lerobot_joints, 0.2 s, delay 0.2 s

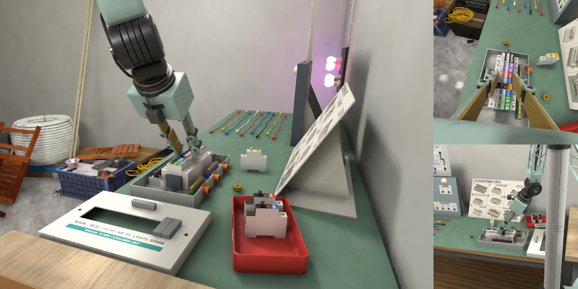R joints -34 47 116 97 28 31, 602 578 945, 0 57 -82, 100 1 0, 44. Torso joints 222. Base. Camera 937 -92 1202, -32 89 -31, 94 34 0
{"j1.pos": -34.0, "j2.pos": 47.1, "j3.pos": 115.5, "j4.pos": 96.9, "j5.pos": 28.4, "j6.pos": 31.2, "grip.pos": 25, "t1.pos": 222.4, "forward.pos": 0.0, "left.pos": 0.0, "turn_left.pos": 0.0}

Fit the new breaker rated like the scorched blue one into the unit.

{"j1.pos": -34.0, "j2.pos": 47.0, "j3.pos": 115.4, "j4.pos": 96.2, "j5.pos": 28.2, "j6.pos": 31.9, "grip.pos": 33, "t1.pos": 222.8, "forward.pos": -0.2, "left.pos": 0.1, "turn_left.pos": 0.0}
